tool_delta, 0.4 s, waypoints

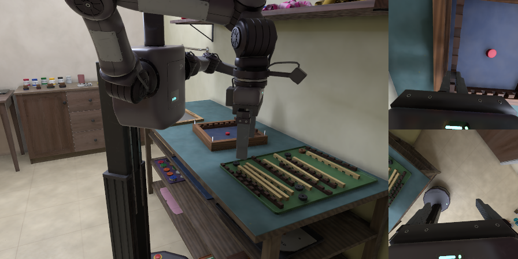R 110 218 536, 0 100 0, -31 0 -95, 110. L 295 516 1644, 1 100 -3, -96 0 -29, 12. Base. Camera 608, 0 34 94, 100 0 0

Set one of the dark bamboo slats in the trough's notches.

R500500500500500500500 L498500507500500500488 B500500500
